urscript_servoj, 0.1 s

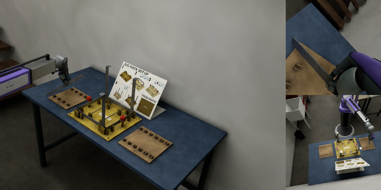R joints -37 86 196 14 -62 -68, 626 472 119, 30 -21 -93, -7 97 -24, 0, tips 16 42 122, 21 58 122, 4 53 123, -12 54 119, -27 54 107. Torso joints 698. Base. Camera 181 -1306 1105, 46 73 -50, 87 -49 9
servoj([-0.6475, 1.5012, 0.196, 0.2421, -1.0853, -1.1943])
rq_move(255)
set_thumb([0.016, 0.042, 0.122])
set_index([0.021, 0.058, 0.122])
set_middle([0.004, 0.053, 0.123])
set_ring([-0.012, 0.054, 0.119])
set_little([-0.027, 0.054, 0.107])
set_torso([0.698])
set_base([0.000, 0.000, 0.0000])

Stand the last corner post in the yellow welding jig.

servoj([-0.6710, 1.5228, 0.164, 0.0354, -1.0345, -1.0543])
set_thumb([0.016, 0.053, 0.117])
set_index([0.021, 0.053, 0.120])
set_middle([0.005, 0.048, 0.121])
set_little([-0.028, 0.053, 0.107])
